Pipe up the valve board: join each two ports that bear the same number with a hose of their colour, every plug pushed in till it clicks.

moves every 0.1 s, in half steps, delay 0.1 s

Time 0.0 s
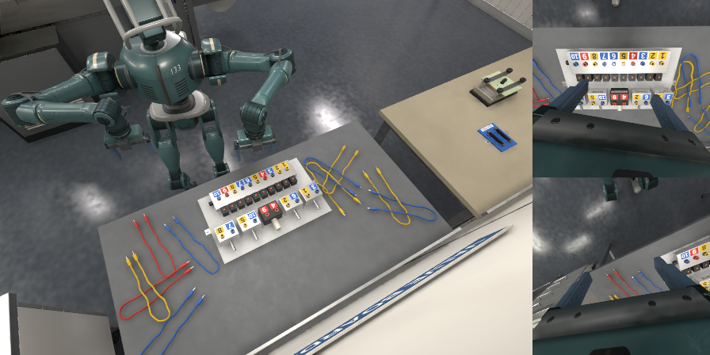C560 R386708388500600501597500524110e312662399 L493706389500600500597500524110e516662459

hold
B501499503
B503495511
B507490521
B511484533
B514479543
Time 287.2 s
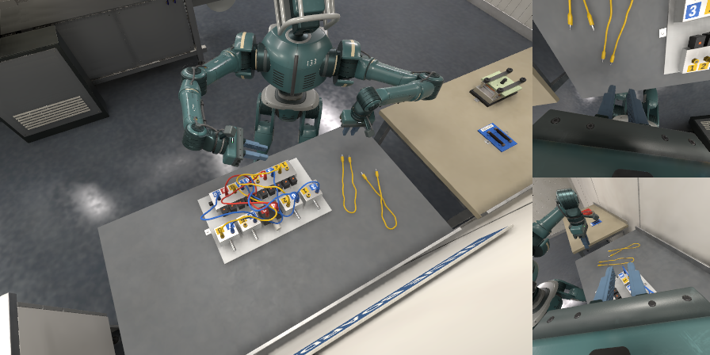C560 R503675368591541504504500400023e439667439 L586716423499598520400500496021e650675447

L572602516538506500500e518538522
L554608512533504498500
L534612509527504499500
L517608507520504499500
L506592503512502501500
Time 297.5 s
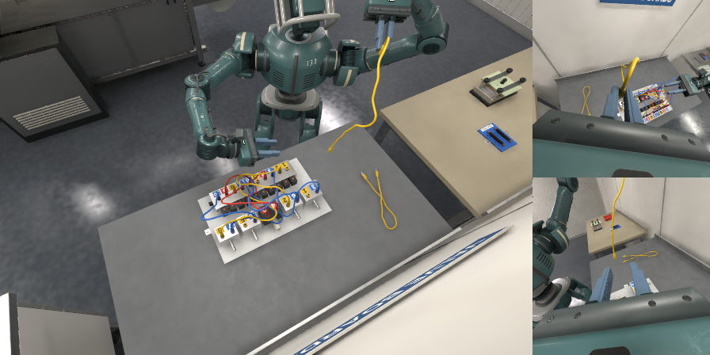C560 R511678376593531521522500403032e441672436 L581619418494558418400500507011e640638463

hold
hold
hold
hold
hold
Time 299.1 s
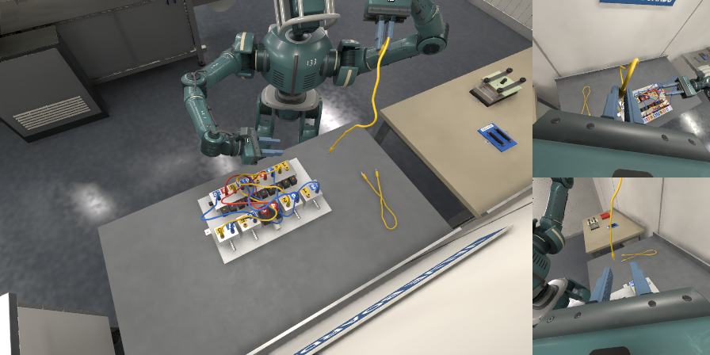C560 R515680378592534517518500402032e437671439 L581619418494558418400500507011e640638463

R584552564497524524500
R585554566497524524500e494448523
R586554563499524523500e517434516
R586556559501522522500
R587556549501518520500
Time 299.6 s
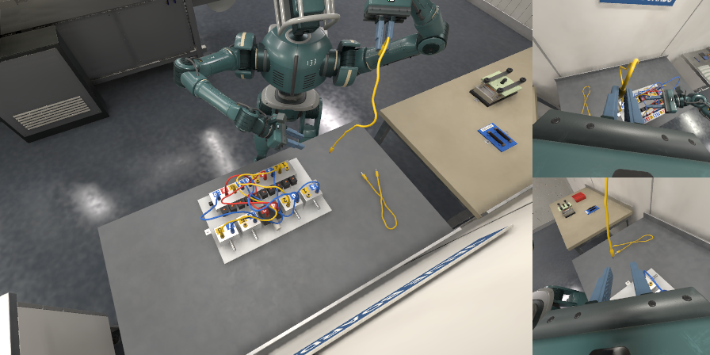C560 R538695396584554497496500400032e435657445 L581619418494558418400500507011e640638463

R584558535501516515500
R570550517
R550538505502504504500
R526522498
R512510498
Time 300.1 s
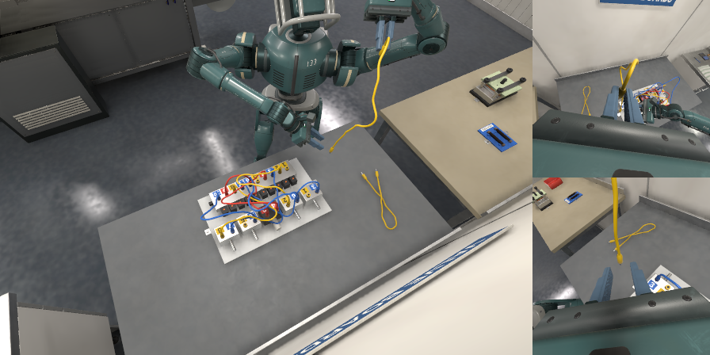C560 R555706402578562490487500401032e449651442 L581619418494558418400500507011e640638463

hold
hold
hold
hold
R514508501
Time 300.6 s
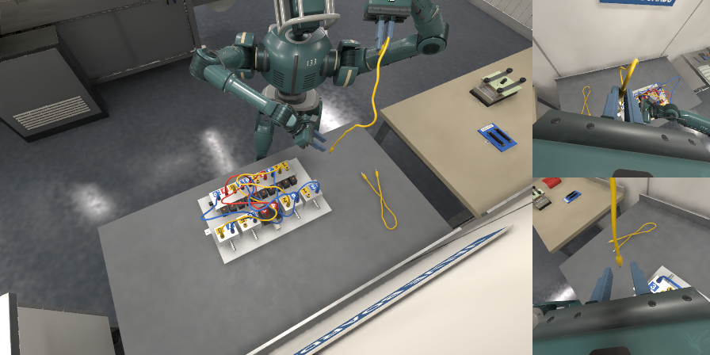C560 R557708402578562490487501401032e450651441 L581619418494558418400500507011e640638463

R529520503
R538528503
R537526501 L500500500
R529520498
R519514497
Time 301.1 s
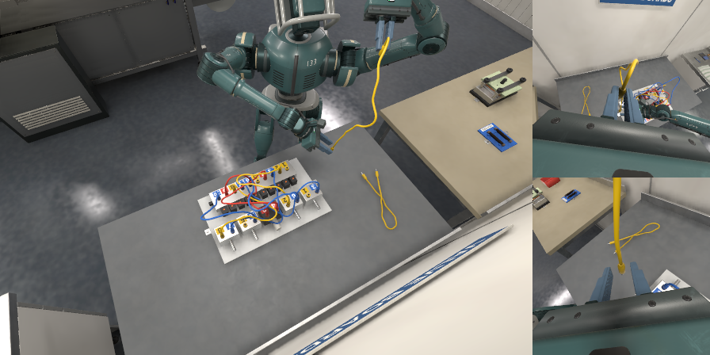C560 R565713402578562490487501401032e458653437 L581619418494558418400500507011e640638463

R508508498
hold
R500500500498500501500
hold
hold
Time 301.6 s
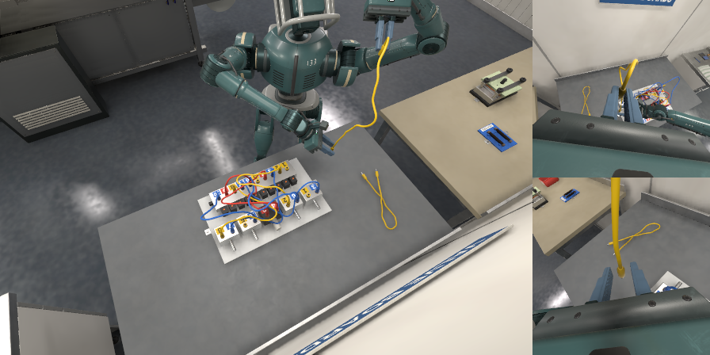C560 R566714402578562490487500401032e459653437 L581619418494558418400500507011e640638463

R500500500500500500468
hold
hold
hold
hold
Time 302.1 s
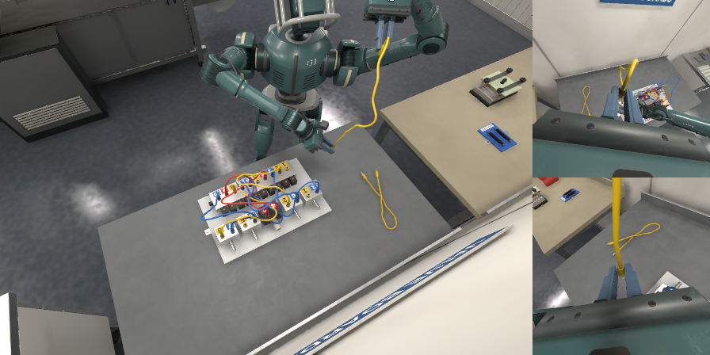C560 R566714402578562490487500401012e460653437 L581619418494558418400500507011e640638463

hold
R498496501 L502504499
R495474498500502500500 L509522491
R488448495500504500500 L517546482500498500500
R481414490500508500500 L527576470500496500500
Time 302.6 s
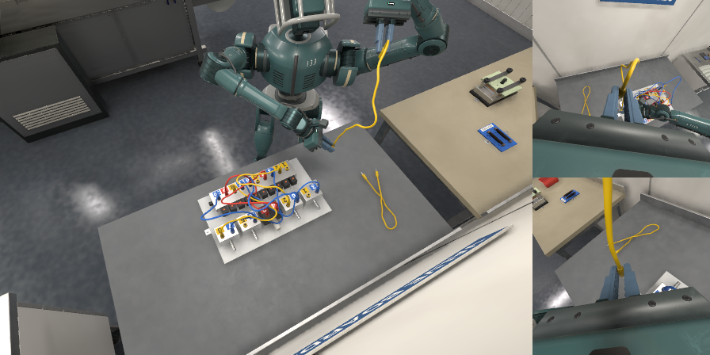C560 R565709401578562488486500401011e458650439 L583624416495557418400500506011e642641462

R469394485502514499500e477440546 L536598461500494500500
R445394473499522498500e468436558 L538608457500494500500
R423412462498532496500 L540610456500494500500
R402442452498540496500 L538608457500496500500
R389466446500544496500 L538610457500496500500e541570526
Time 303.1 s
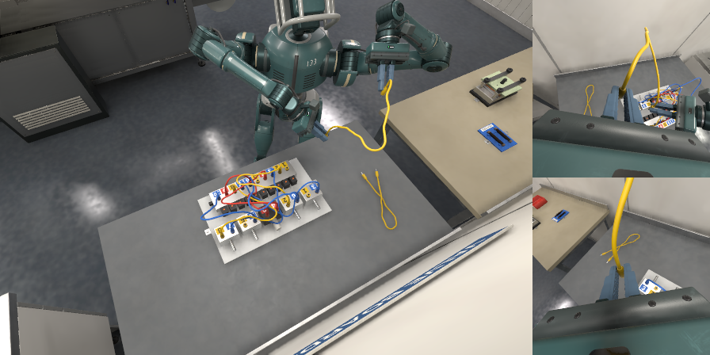C560 R552687395575560473467500406011e452638450 L591648406499557418400500502011e652656463

R383486442498548496500 L538608457500494500500
R385500441498548496500 L538608457500494500500
R406534443496546497500 L539606459500494500500
R438570447497540499500 L536600461500494500500
R488598461500526500500 L529576469
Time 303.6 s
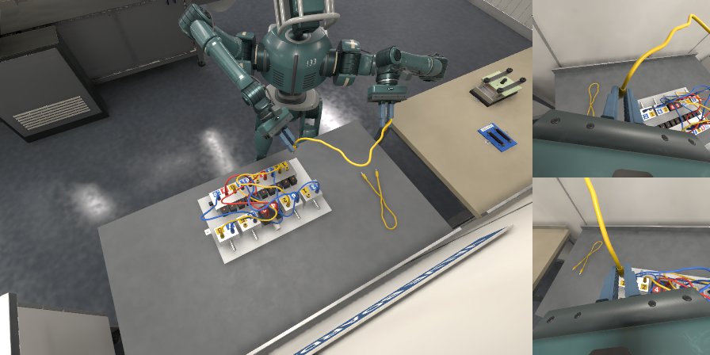C560 R523691379558557442429500429011e447628463 L602679394503557418400500497011e662676471

R529608478500510500500 L519548481
R548612488 L509522491
R552608491
R553608492e565548436
R553606492e557560438
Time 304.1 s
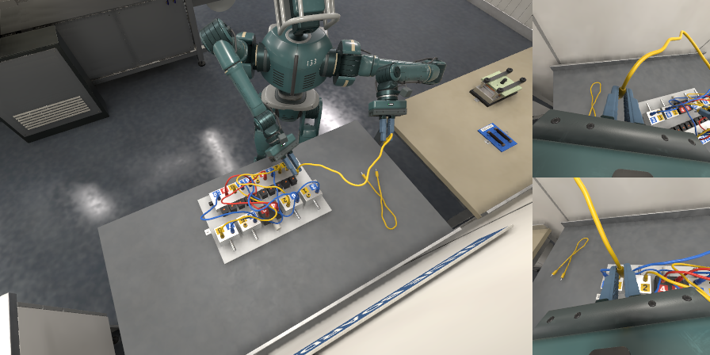C560 R534719375556557440427500432011e465636448 L604685392503557418400500496011e663679473

R552604491e552568440
R550598492e548572445
R542574489e540560460
R534548487e532544474
R521524489500500500500e518526486
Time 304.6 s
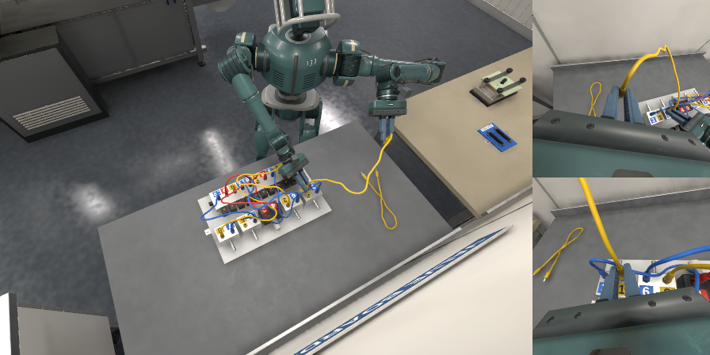C560 R545740372555557439426500432011e477651436 L604685392503557418400500496011e663679473

R512510493e502514492
hold
hold
hold
R505504502
R508508502497500499500e502512495 L500500500
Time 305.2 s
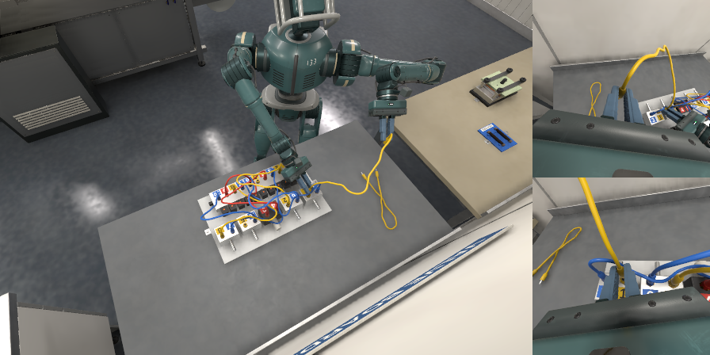C560 R547742371555557439426500433011e477653435 L604685392503557418400500496011e663679473

R507512501e496516493
R504512500e491518491
R502514499e488518490
R500516500e491520491
R500524500e493524490
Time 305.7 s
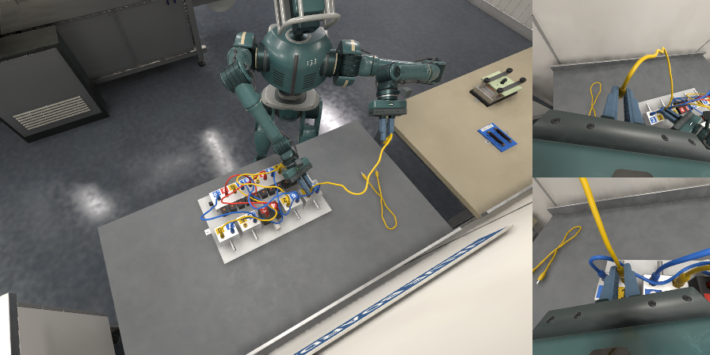C560 R548744371555556438426499433011e476657433 L604685392503557418400500496011e663679473

R500536500502500504500e499528489
R500546500
R502558499508500507500
R501564497
R502570499513498507500e507538487
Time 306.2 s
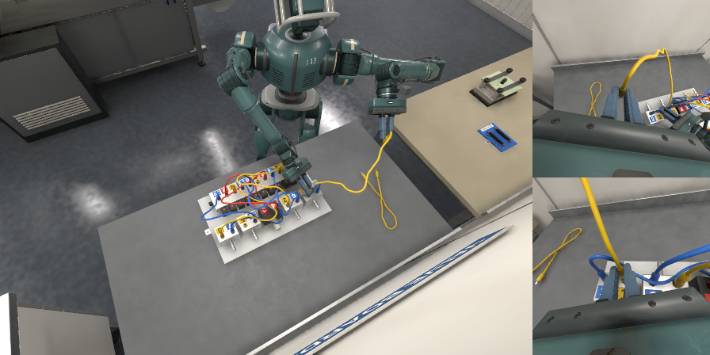C560 R548745371556553436426498433011e474660432 L604685393503557418400500496011e663679473

R498574501e504542486
R496576502e507538487
R496562505e511524492
R494544506514500509500e510508497
R493526508511500508500e508494502
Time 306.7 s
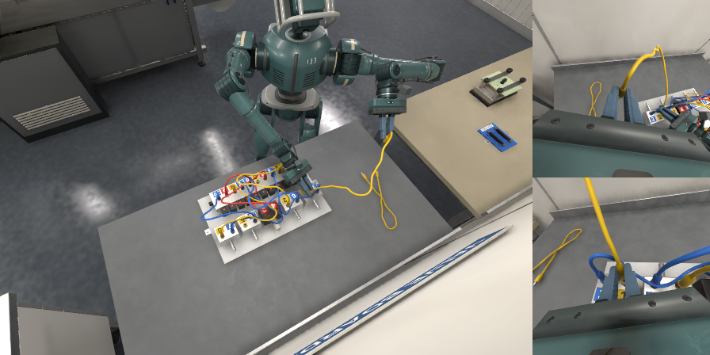C560 R549746370557552436426498433011e471664430 L604685393503557418400500496011e663679473

R493514508507500505500e506490503
R493512508
hold
R500506504
hold
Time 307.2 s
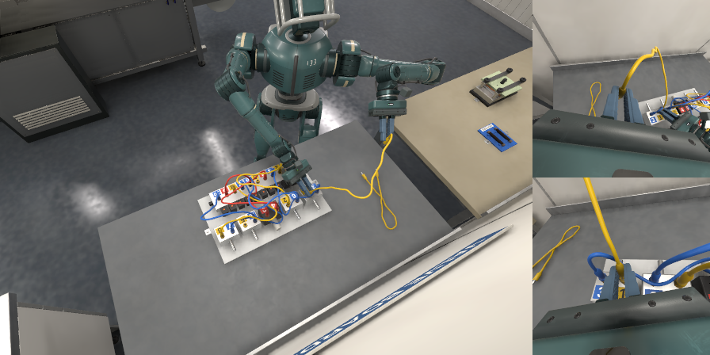C560 R548747371556555437426498433011e471663431 L604685392503557418400500496011e663679472

hold
R498502505504498498500
R498496505503498496500
R497490506495500491500
R496484505487500484500e444542493
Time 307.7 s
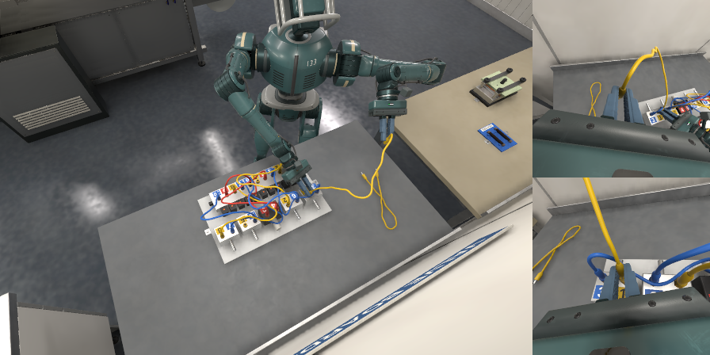C560 R548747371556555438426500432011e470663431 L604685392503557418400500496011e663679472

R495486498481500481500e432566491
R494490497482498483500e443564494
R496494497487500489500e465542498
hold
R500500500499500498500
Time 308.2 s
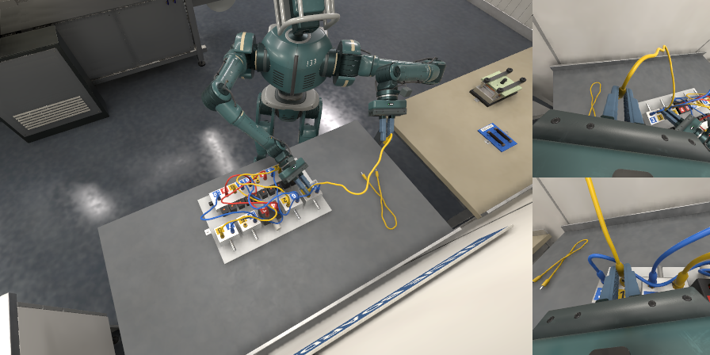C560 R546744371563539432426501432011e457674430 L604685392503557418400500496011e663679473

hold
hold
hold
R490482490500498500500 L473500505500498500500
R475462479500496500500 L443498512500496500500
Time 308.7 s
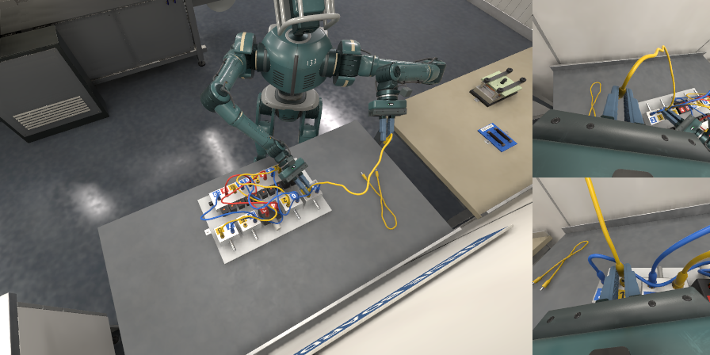C560 R546743371563538432426501432011e457675430 L604685392503557418400500496011e663679473

R456440464499494498500 L404496519500492500500e457436419
R445426457497494499500 L379496524500492500500e430414399
R437414450497494499500 L366496526500492500500
R430404442496498497500 L366498529501492502500
R415386425492504493500 L363496528501492502500e364418407
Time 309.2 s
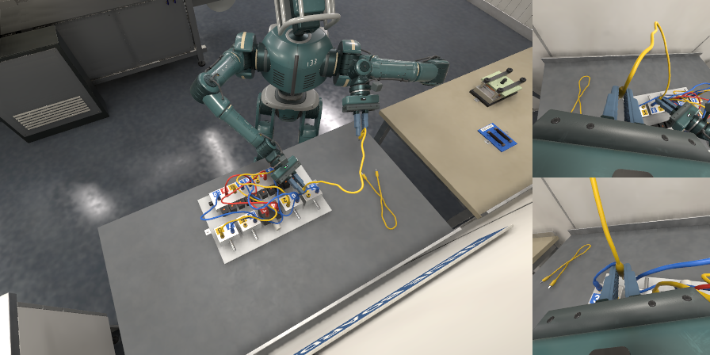C560 R539732366568541440433501425011e447669434 L581684397508557418401500490011e649663452

R429412456501494497500 L359496530502492499500e352408434
R439414453499492498500 L366498529500492500500e343400468
R443414453497492499500 L371502530500492500500e342406496
R440418455499494498500 L375522528500494500500e345434503
R440416455499494498500 L386550524500494500500e357476490
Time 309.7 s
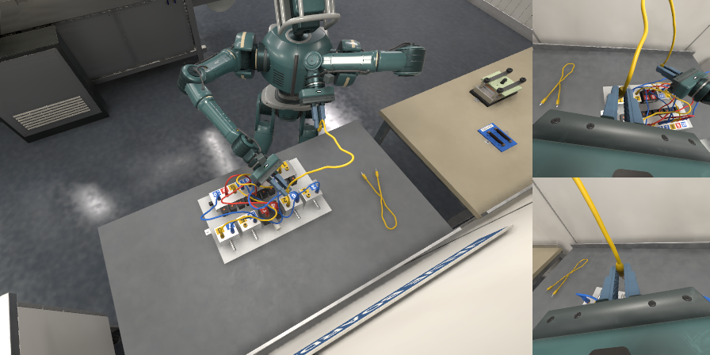C560 R520706350571537439435501424011e435667441 L546683404515557419402500482011e610639437

R442418454499494498500 L423588516e387514474
R448426458499494498500 L459616508501498502500e418540465
R462442468 L484630504e439552462
R476462481498496501500 L494630501e447560465
R489480492 L498630501e451564467
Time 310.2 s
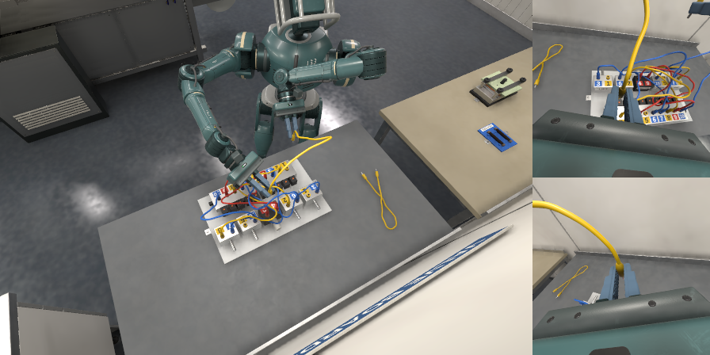C560 R505687339574536443438501421011e436666441 L528706407518557420403500478011e582642432

L501626502
L501622502
L500614500e463582472
R500502500502500499500 L500586500e475568479
L500556500
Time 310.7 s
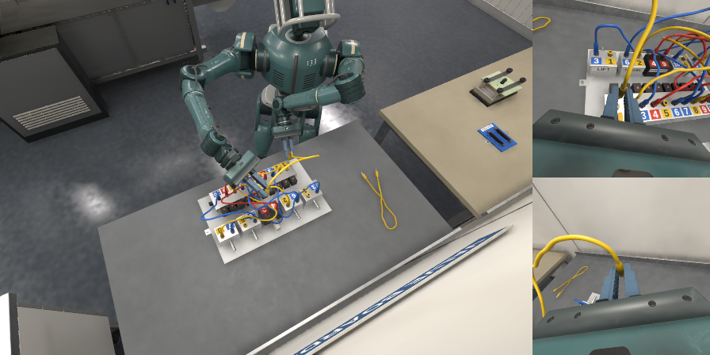C560 R504684338574535443439500420011e437666440 L528739407518557420402500478011e570661424

R500500500 L499528503
L501512502
L500502500
hold
hold
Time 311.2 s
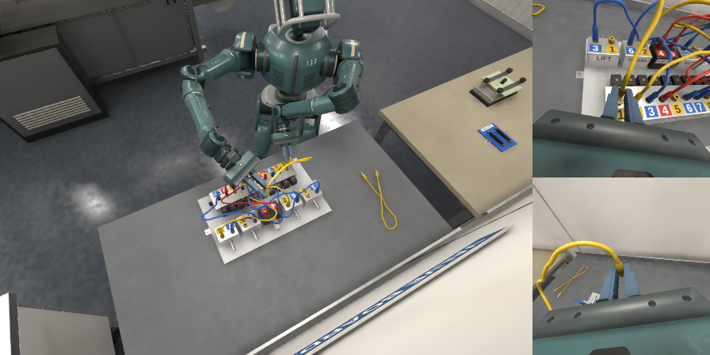C560 R504684338575536444439501420011e437666440 L528747408518557420402500478011e568667422

hold
hold
L500498500
hold
L500498500
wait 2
L497504499499500498500
L492510498496500497500
